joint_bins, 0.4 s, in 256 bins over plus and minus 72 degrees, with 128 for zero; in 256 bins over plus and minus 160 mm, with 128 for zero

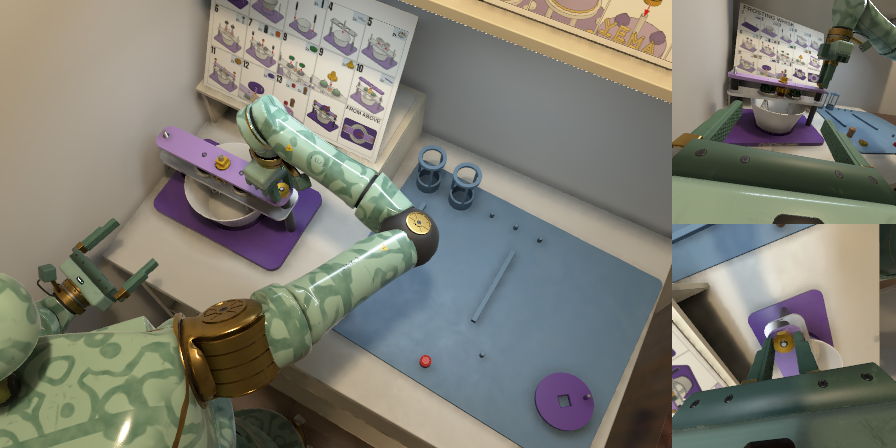R joints 48 67 -41 115 -148 127 139, 403 -363 1007, 0 0 -100, -58 81 0, 27. L joints -3 3 -26 110 88 -42 116, 391 -64 979, 48 -88 4, -88 -48 -1, 110. Torso joints 375. Base. Camera -190 -333 2025, 43 -9 -90, -29 -96 -4

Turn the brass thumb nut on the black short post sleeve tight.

127 128 129 128 127 129 134 41 128 128 128 128 128 128 128 255 128 128 128 128
